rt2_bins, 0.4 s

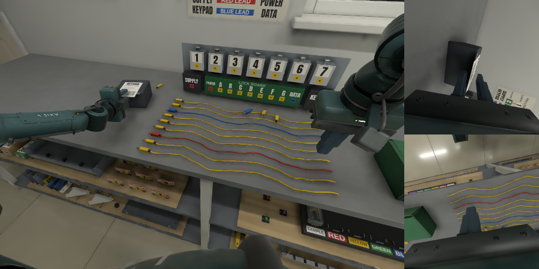R 420 -149 179, 19 0 -98, -1 100 0, 0. L 635 465 79, 95 21 -22, 21 5 98, 22. Base. Head 15 43. Camera 110 21 449, 71 19 -68, 26 -97 0

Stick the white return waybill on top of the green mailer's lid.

0 128 128 128 128 128 128 255 128 128 128 128 128 128 255 128 128 128 128 128
